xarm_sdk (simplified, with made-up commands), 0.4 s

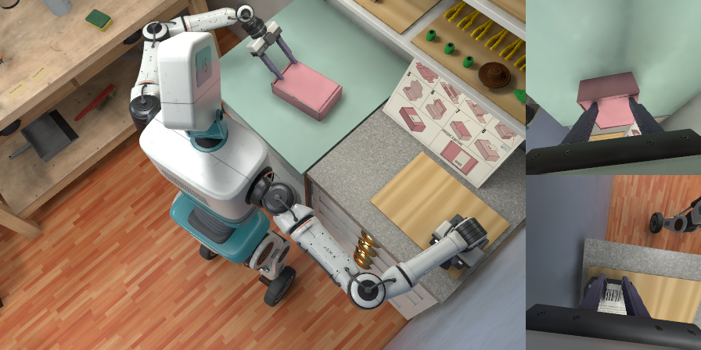R 244 -675 80, 1 0 -100, 22 98 1, 38. L 543 105 82, 0 -63 -77, 100 -4 4, 70. Base. Camera -258 -545 1530, 26 30 -92, 58 -81 -10
right.set_servo_cartesian([243.9, -675.4, 80.3, 179.7, 0.2, 167.5])
right.set_gripper_position(253)
left.set_servo_cartesian([543.3, 105.1, 82.2, 177.4, 39.2, 85.8])
left.set_gripper_position(463)
base.move(0.0, 0.0, 0.0)

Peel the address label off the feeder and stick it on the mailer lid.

right.set_servo_cartesian([245.9, -674.8, 82.8, 179.9, 0.1, 167.5])
right.set_gripper_position(119)
left.set_servo_cartesian([541.5, 105.2, 64.4, 178.7, 38.1, 86.7])
left.set_gripper_position(465)
